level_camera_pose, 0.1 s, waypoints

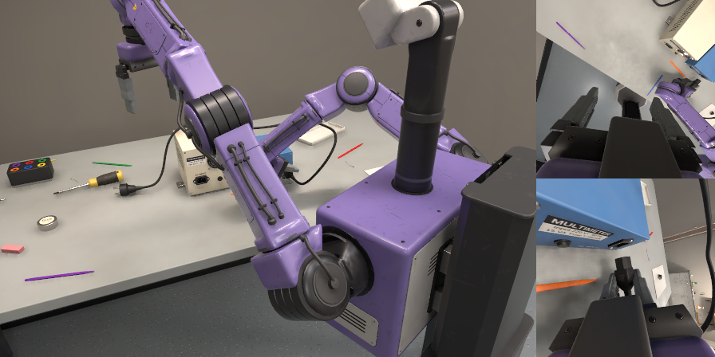R 39 605 1100, 58 47 67, 49 -85 18, 28. L -255 290 876, 0 100 0, 72 0 70, 94. Base. Camera 647, -2 49 87, 100 4 0
R510651525558547567549415518028 L436573469500600500572500570094 B500500500

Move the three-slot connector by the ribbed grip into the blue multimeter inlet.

R510651525558547567549415518000 B501500500
